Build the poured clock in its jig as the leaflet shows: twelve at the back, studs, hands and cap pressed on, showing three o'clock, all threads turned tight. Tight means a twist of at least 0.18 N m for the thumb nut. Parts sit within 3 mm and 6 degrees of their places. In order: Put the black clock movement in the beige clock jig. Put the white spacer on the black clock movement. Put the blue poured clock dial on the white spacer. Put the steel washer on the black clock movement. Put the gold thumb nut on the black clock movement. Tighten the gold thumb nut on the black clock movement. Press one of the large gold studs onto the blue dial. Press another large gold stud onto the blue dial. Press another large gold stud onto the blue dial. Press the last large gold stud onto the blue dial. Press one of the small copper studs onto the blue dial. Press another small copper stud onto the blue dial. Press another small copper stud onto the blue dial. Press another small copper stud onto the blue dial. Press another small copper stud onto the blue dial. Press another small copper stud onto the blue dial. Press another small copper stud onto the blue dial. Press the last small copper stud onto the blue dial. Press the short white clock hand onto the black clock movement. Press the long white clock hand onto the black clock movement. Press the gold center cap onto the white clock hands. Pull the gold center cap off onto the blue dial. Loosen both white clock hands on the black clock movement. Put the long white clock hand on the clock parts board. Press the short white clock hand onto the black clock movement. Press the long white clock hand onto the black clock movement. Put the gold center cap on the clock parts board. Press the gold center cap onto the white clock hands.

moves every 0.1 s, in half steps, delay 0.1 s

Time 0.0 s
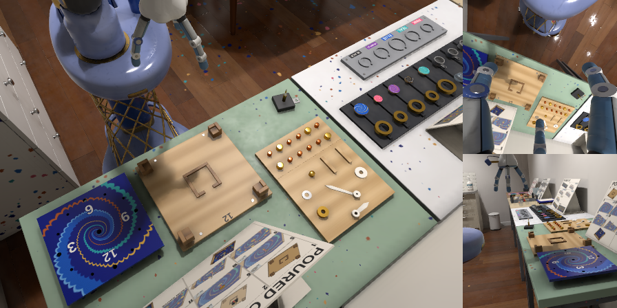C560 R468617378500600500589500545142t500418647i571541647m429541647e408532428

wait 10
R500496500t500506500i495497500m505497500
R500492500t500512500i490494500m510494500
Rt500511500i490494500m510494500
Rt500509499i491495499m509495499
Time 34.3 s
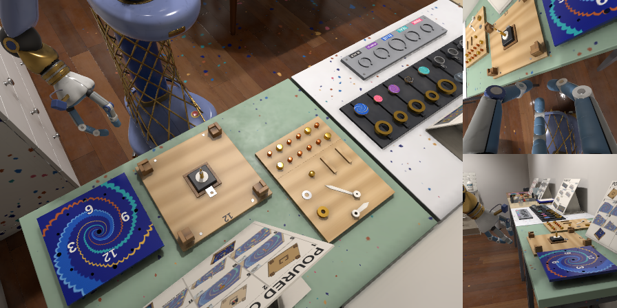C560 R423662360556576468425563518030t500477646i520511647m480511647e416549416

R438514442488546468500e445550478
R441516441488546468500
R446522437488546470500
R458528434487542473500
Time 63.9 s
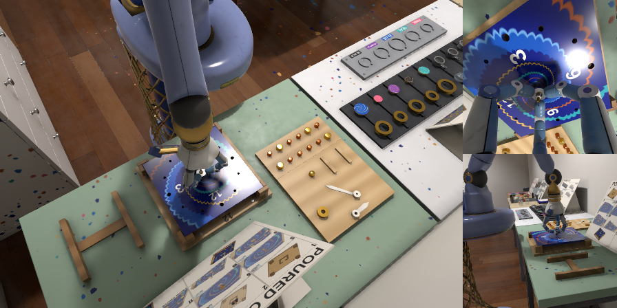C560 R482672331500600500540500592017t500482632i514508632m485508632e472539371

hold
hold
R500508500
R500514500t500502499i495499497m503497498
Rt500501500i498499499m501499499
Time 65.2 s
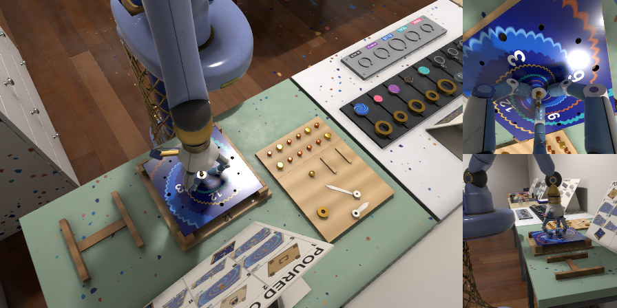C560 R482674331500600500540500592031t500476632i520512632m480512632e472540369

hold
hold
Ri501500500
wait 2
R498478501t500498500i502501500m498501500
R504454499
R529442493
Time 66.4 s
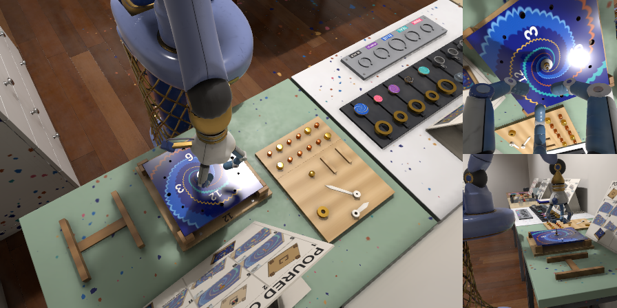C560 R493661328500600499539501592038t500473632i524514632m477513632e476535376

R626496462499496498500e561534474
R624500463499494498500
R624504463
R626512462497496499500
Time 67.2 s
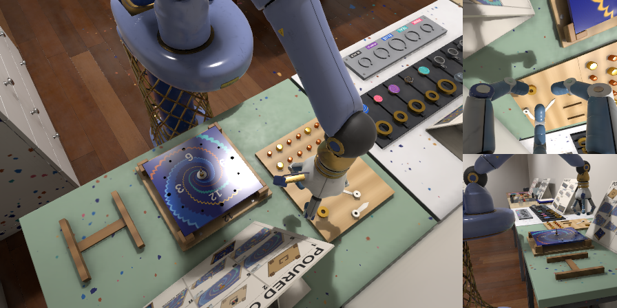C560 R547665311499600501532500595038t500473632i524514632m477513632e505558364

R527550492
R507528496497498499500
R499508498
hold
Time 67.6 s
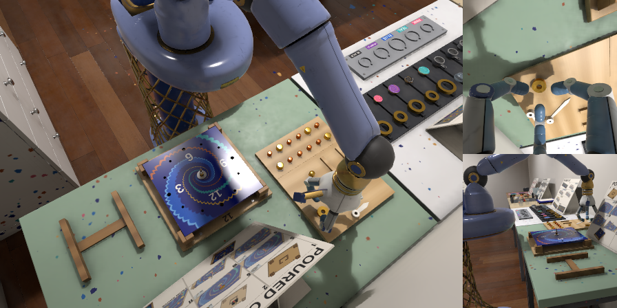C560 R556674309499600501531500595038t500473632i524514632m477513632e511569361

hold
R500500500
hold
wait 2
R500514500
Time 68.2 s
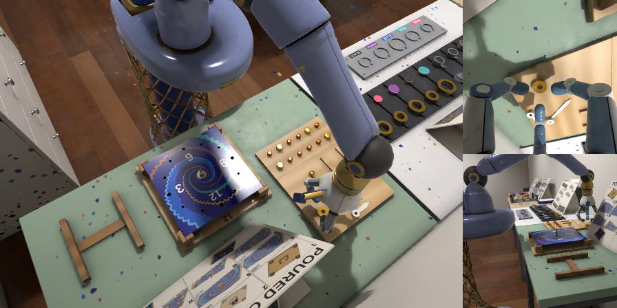C560 R555674309500600500530500595038t500473632i524514632m477513632e510569361

R500530500
R500534500
R502526499
R500516500
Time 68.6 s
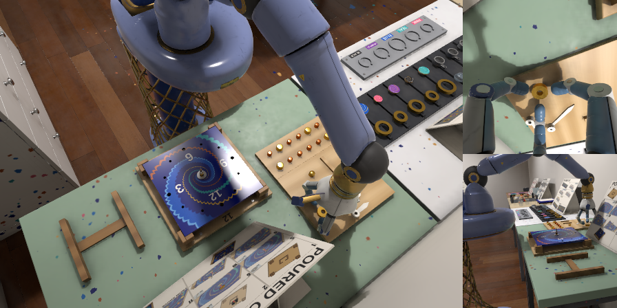C560 R555680309500600500530500595038t500473632i524514632m477513632e511572360

hold
hold
Rt500503500i498499500m502499500
Rt500505500i496498500m504498500
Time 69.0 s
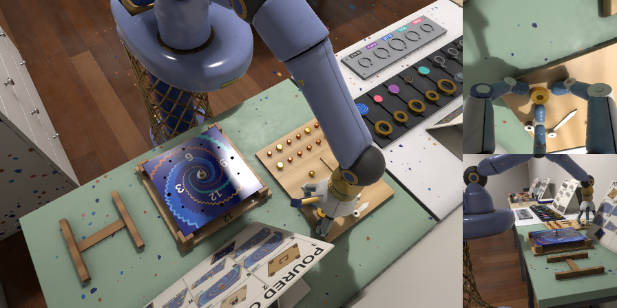C560 R555682309500600500530500595038t500473632i524514632m477513632e511573359

hold
Rt500504500i496498500m504498500
Ri496498500m504498500
Rt500502500i496498500m504498500
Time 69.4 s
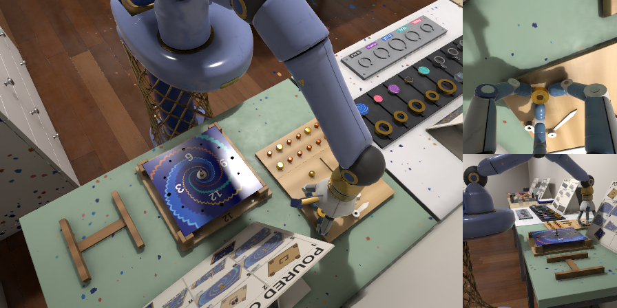C560 R556682309500600500530500595028t500478632i519512632m481511632e511573359

Rt500503500i496497500m504498500
Rt500503500i501500500m499500500
Rt500500499i499499499m501499499
Rt500501498i496498497m504497497
Rt500503497i492496495m508495495
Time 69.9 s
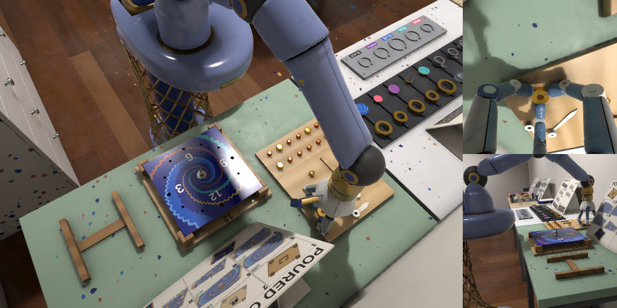C560 R555682309500600500530500595025t500480632i518510632m482510633e511573359

Ri493496496
hold
hold
R498480501
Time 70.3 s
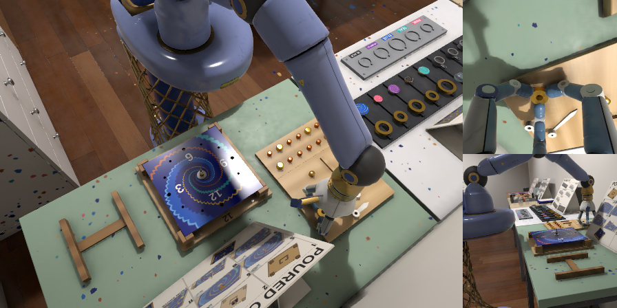C560 R556682309500600500530500595022t500480631i516509631m484509632e511573359

R492458502499498498500
R470440510500496500500i494498497
R443432518500494500500
R416442525500492500500
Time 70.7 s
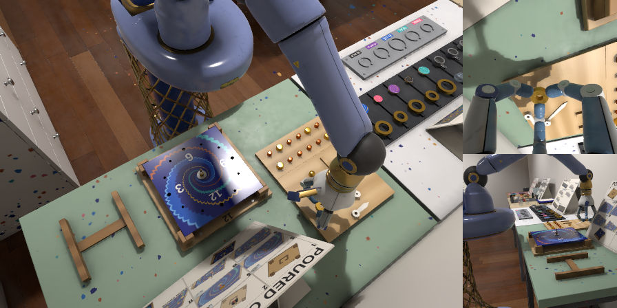C560 R551672310500600500528500596022t500480631i516509631m484509632e508566361

R396458531501490502500
R387474534503490501500e437432526
R383486535503492501500
R381494536503492501500
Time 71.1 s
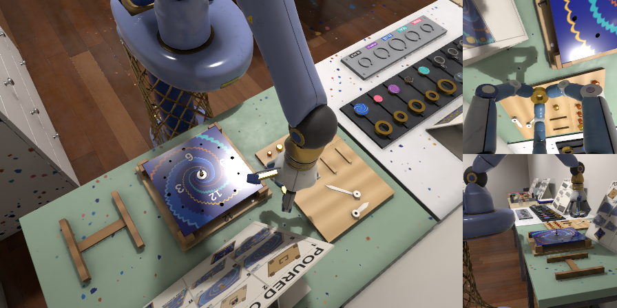C560 R529664317501600499522501598022t500480631i516509631m484509632e495549367

R379498536503490501500
R379498536501490502500
R384498537501492502500
R389500535501492502500
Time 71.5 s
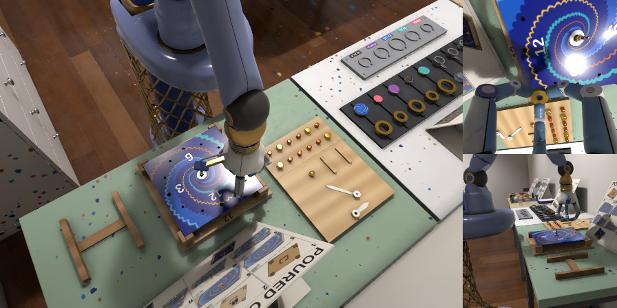C560 R503663325501600499515501599022t500480631i516509631m484509632e481539372

R400500530501492502500
R425500522
R450500516502496499500
R475500508
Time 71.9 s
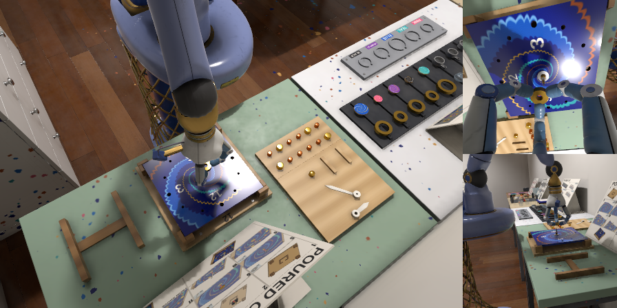C560 R484663331501600499510501599022t500480631i516509631m484509632e469535376

R492500502501500502500
R500500500
hold
hold
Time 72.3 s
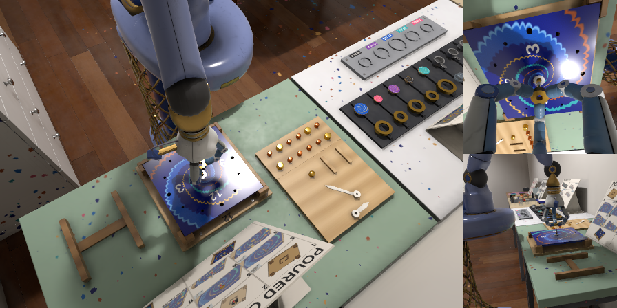C560 R482663332500600500510500600022t500480631i516509631m484509632e468534377

hold
hold
R499502498
R499506498
R499514498
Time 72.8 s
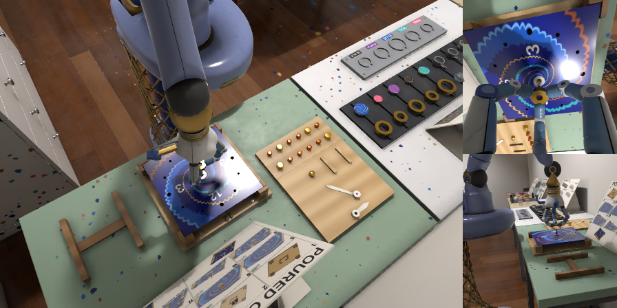C560 R482664331500600500510500600022t500480631i516509631m484509632e468534376

R500520500
R500520500
R500522500
R500522500
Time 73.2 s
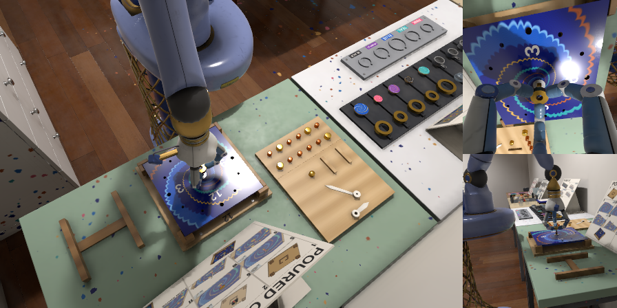C560 R482668331500600500510500600022t500480631i516509631m484509632e468536374

R500520500
R500516500
R498512501
R500508500
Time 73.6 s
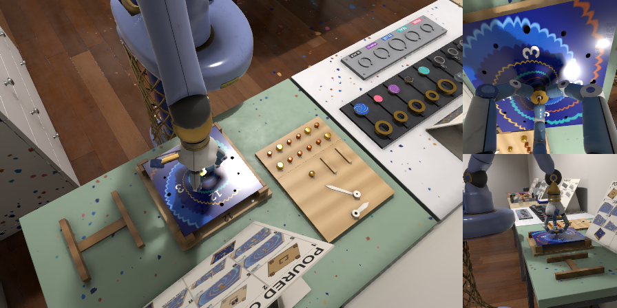C560 R482672331500600500510500600022t500480631i516509631m484509632e469539370

hold
hold
hold
R500500500500550500500t500506497i492497496m510496494
R500502500500600500500i491496495e535500504
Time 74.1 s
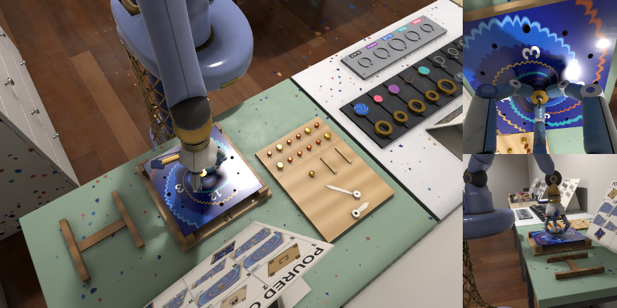C560 R482673331500600500510500600022t500480631i516509631m484509632e469540370

R500502500502616499500m511495493
R500500500502618499500m510495494
R500500500500618500500i490497495e544500505
R500500500500616500500m510494494
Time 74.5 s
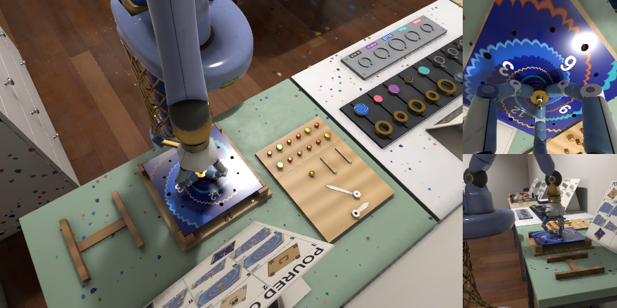C560 R482673331500600500579499561022t500481631i517509631m484510631e476540370

R500500500500616500500
R498500501500616500500
R500500500502618499500
R500500500502618499500
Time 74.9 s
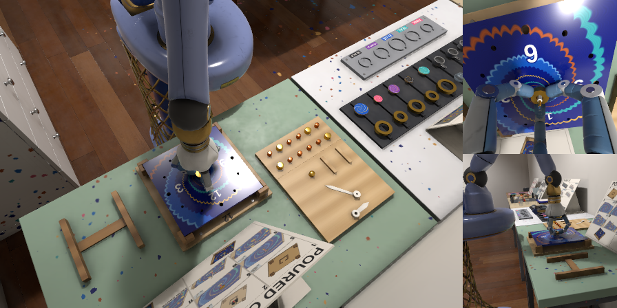C560 R481673331500600500597500477022t500481631i516509631m484510632e484540372

R500500500500618500500e546510506
R501500502500618500500
R501500502500618500500
R498500501502616499500
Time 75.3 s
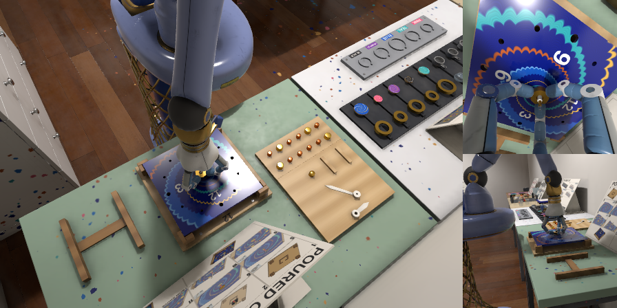C560 R482673331500600500542500409022t500481631i516509632m484510632e493542373

R498502501502616499500
R500502500500618500500
R501502502501618502500e549522510
R501502502503616501500
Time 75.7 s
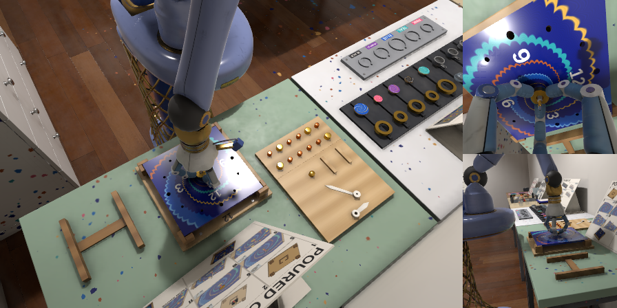C560 R481673331501600500465500406022t500481631i516509632m484510632e502545374

R499502503500618500500
R499502503500618500500e542524506
R501502502502616499500
R500502500502616499500t500504498i492498496m507495496
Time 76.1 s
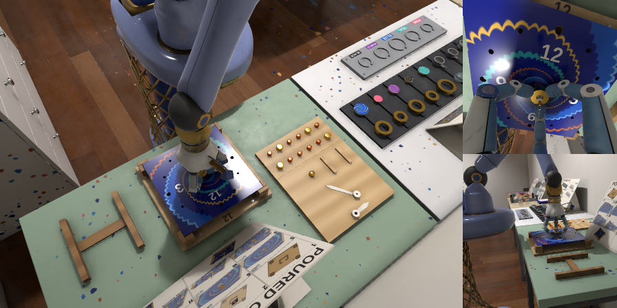C560 R481673331500600500402500480022t500481631i517509632m484510632e512550376

R500502500500618500500t500501500i497499499m503498499
R501502502501618502500t500499500i501500500m500501500e538530509
R501502502502616499500i501501500m499501500
R500502500502610499500t500498500i501501500m498501500
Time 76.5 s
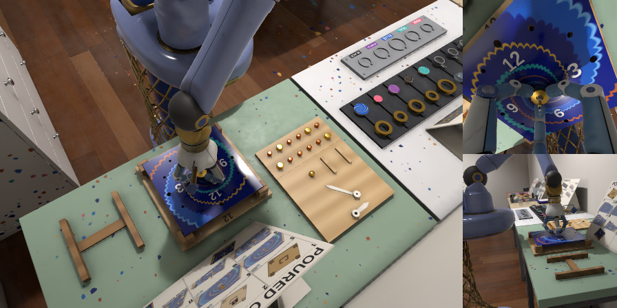C560 R481673331500600500416501554022t500480632i517509632m484510632e519555378

R498502501500568500500t500497500i501502500e520520504
Rt500496500i503502500m497501500
Rt500498500m497501499
R500500500i502501500
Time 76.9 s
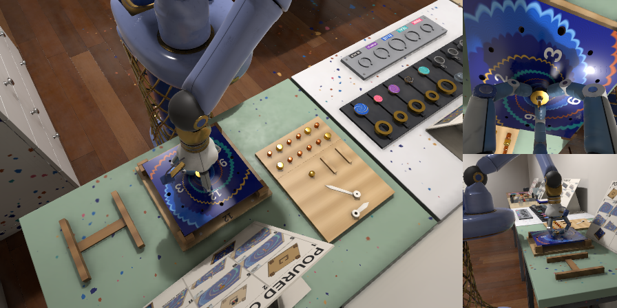C560 R481674331500600500465501594028t500477632i519511632m482511632e523559379

R500500500500492500500m498501500
R500500500500450500500t500499501
R500500500500406500500i500501500m499500501
R500500500500386500500
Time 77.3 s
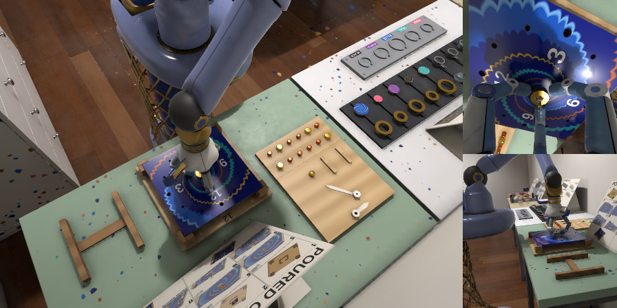C560 R482674331501600500450500587032t500476632i521512632m479513632e522558378

R500498500498382501500
R500498500498382501500i501500500e469476495
R498500501500384500500
R500500500500380500500
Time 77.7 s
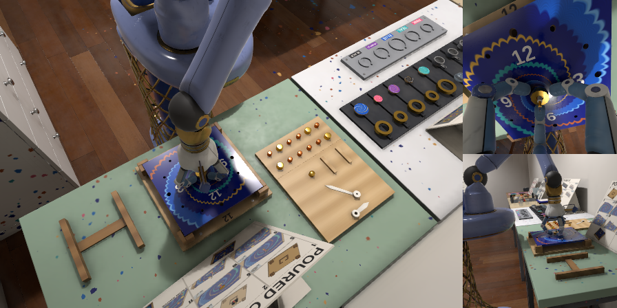C560 R481674331500600500402500518034t500475633i521513632m478512632e515552377

R500498500500380500500
R500498500498380501500
R500500500500384500500e462482493
R500500500500384500500
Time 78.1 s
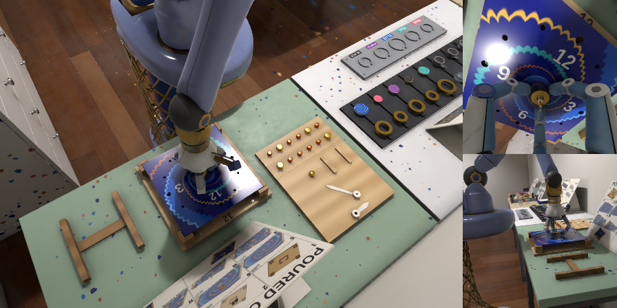C560 R481674331500600500426500433034t500475633i522512632m478512632e506547375

R500500500500382500500
R500498500500382500500
R500498500500382500500e462488493
R500500500500382500500
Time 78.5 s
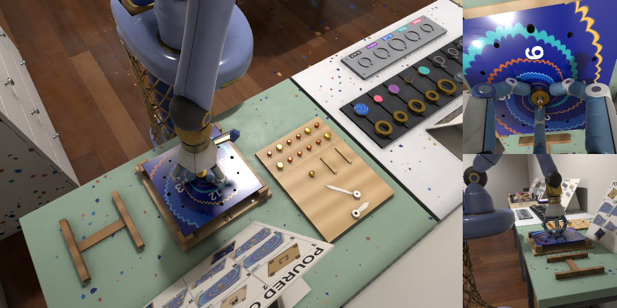C560 R481674331500600500505500400034t500475633i522512632m478512632e497543374

R498500501500382500500
R500500500500382500500
R500500500500384500500
R500500500500382500500
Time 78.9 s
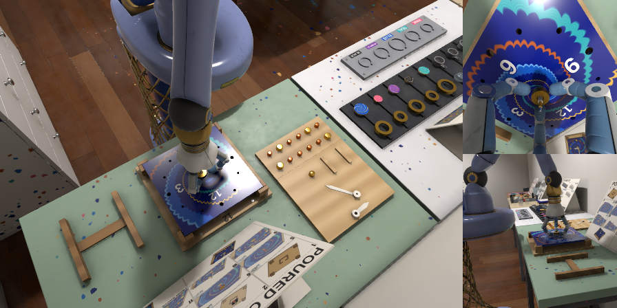C560 R481674331500600500581500442034t500475633i522512632m478512632e489541372

R500498500500382500500e467496496
R500498500500384500500
R500500500500384500500t500503500i498499500m502499500
R498500501500384500500t500505500i496498500m504498500
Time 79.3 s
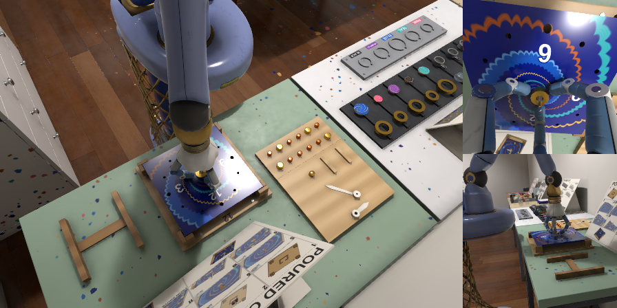C560 R482674331500600500596500528034t500475633i522512632m478512632e481540371

R500500500499382498500t500505500
R500500500499382498500t500504500i496498500m504498500
R500500500498390501500t500498500i496498500m504497500e472502496
R500500500498434501500t500499500i499500500m501499500
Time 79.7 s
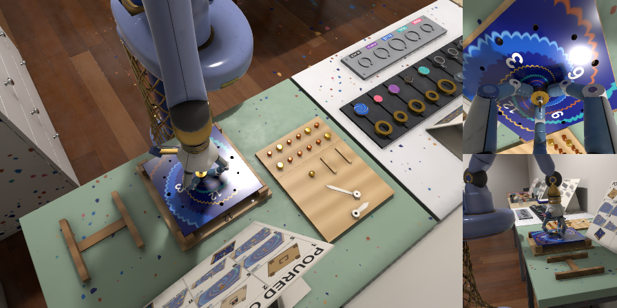C560 R482674331500600500548500588026t500479633i519511632m482511632e471540369

R500500500500478500500t500506496i492495494m509495494
Rt500513492i484490487m517491487
Rt500515490i481488484m519489484
hold
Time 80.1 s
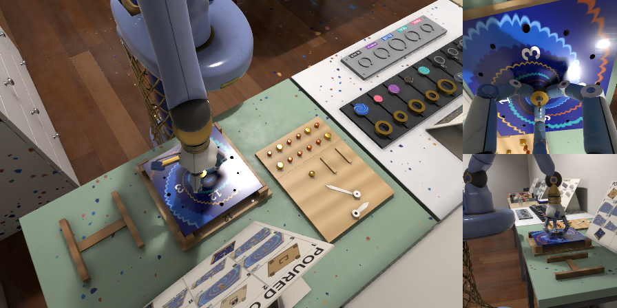C560 R481674331500600500509500600021t500481632i516510631m484509632e470540369

R501496502500508500500i482489486
R500498500500550500500
R500498500500594500500i484489487m517490486
R500498500500614500500
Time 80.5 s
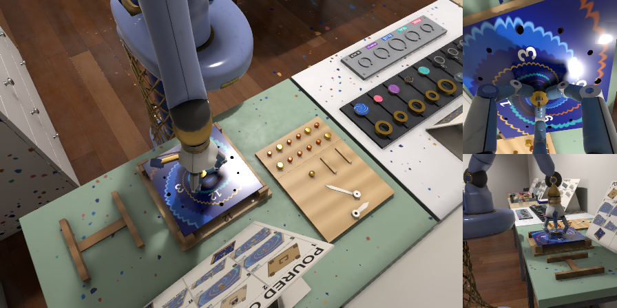C560 R481674331500600500526500597020t500481631i514510630m486509631e471540369

R500498500502618499500e540498506
R498498501502618499500
R500498500500618500500m515489487
R501498502500618500500
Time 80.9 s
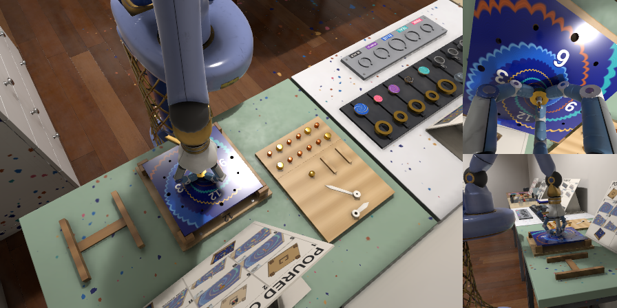C560 R482674331500600500591500542020t500481631i515510630m486510631e479540370

R498498501500616500500
R498498501502616499500t500513492i485489488m515489488
R500500500502618499500e544508507
R500500500500616500500
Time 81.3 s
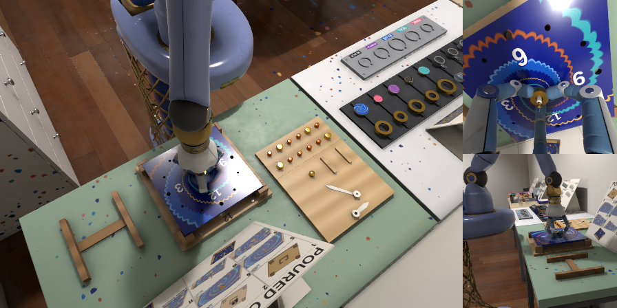C560 R481674331500600500589500455020t500481631i515510631m486509631e487541372

R501498502500618500500
R499498503500618500500t500512492i485490489m514489489
R501500502502616499500
R500500500502616499500e546516506
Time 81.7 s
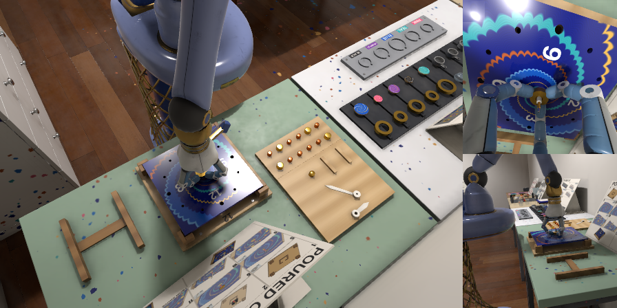C560 R481674331500600500521500402020t500481631i515510631m486509631e496543373

R500500500500616500500
R501500502500618500500
R499498503500616500500
R501498502501616502500
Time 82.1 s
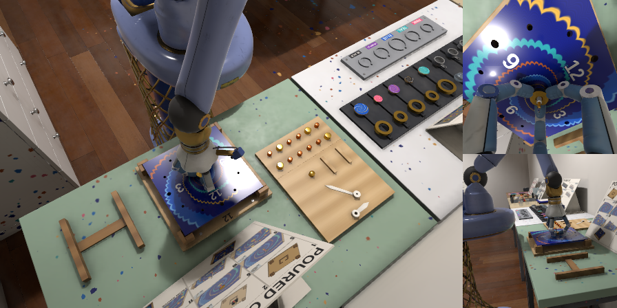C560 R481674331501600500436501423020t500481631i515510631m485509631e505547374

R501500502501618502500e547526508
R500500500500618500500i486490489m513489489
R500500500500618500500t500509494i489492492m510491492
R500500500500618500500t500503498i496497498m504497498e537528509
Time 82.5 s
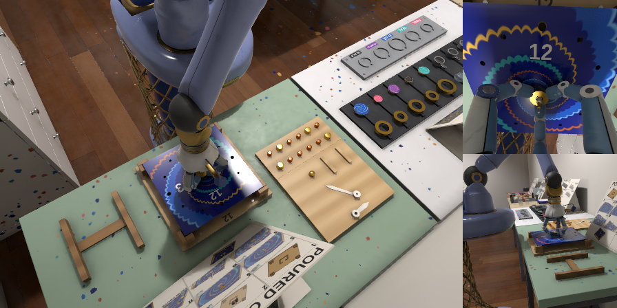C560 R481674331500600500400500501020t500481631i515510631m485509631e514552376

R500500500500618500500t500499500i500500501m500501500
R500500500502616499500t500499500i501501500m499501500
R500500500502608499500t500499500i501501500e529528505
R500500500500568500500t500498499i502501499m498500499
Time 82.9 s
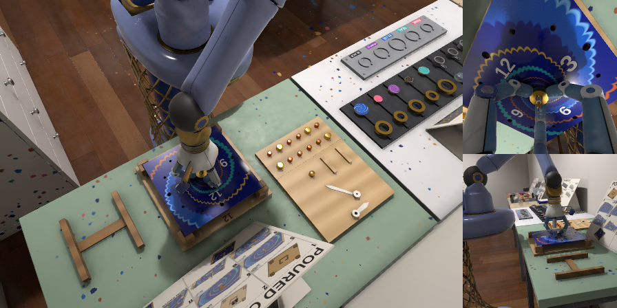C560 R481674331500600500430500572023t500479632i516510632m485510632e521557378

Rt500497499i503502499m497500499
R500500500500504500500t500496499m497500499
R500500500t500498500
hold
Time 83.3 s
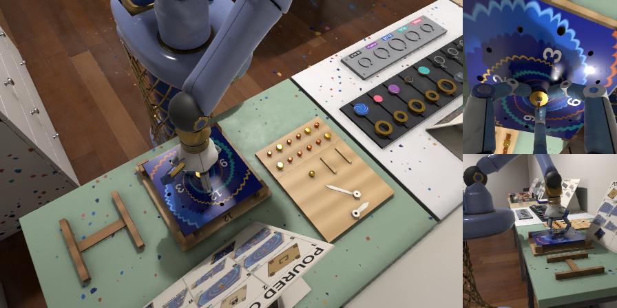C560 R481674331501600500465500594029t500476631i518512631m481511631e523560378

R500500500500490500500t500501501i502500501m498501501
R500500500500450500500t500500501
R500498500500406500500t500500501i502500502
R498498501498386501500m499501501
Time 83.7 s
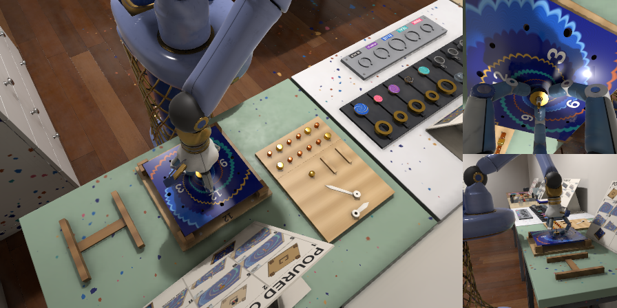C560 R482674331501600500458500591031t500475632i519512631m480512631e522559378

R500500500498382501500i501500501e473476496
R500500500500384500500
R500500500500382500500
R499498498498380501500
